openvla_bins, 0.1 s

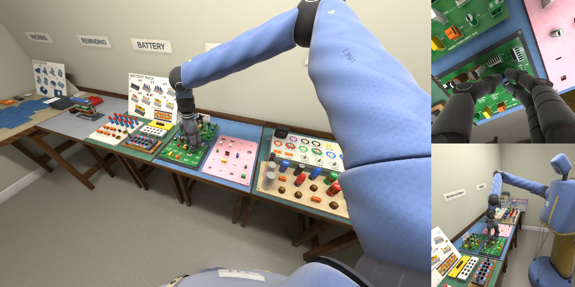R -128 5 792, 0 73 68, 64 52 -56, 2, tips 0 -13 177, 15 13 178, -15 11 178. Base. Head -7 43. Camera 1424, 0 -73 -69

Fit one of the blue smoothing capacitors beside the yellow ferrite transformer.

128 129 129 126 130 128 0 128 128 128 128 128 128 128 128 128 128 128 128 128 128
